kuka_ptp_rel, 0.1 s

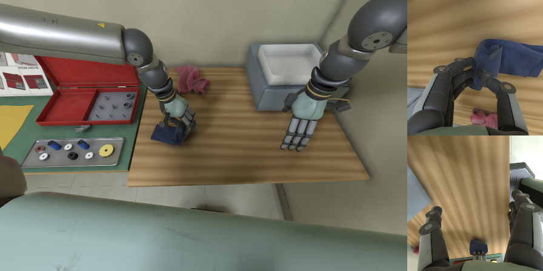R joints 127 47 -120 123 -75 19 -15, 448 -233 164, 1 1 -100, -100 3 -1, 126, tips 0 -76 145, 23 74 147, 0 73 147, -23 74 147. L joints 112 40 -119 117 -55 13 68, 469 120 86, -2 -26 -97, 15 95 -26, 1, tips 0 10 144, 23 -10 147, 0 -8 145, -23 -9 147. Torso joints 673. Base. Camera 124 7 585, 52 6 -85, 11 -99 0

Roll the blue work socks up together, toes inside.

L: PTP_REL {A1 -1.03, A2 5.34, A3 0.01, A4 1.91, A5 2.63, A6 -1.64, A7 1.32}
L: GRIP(0.0)
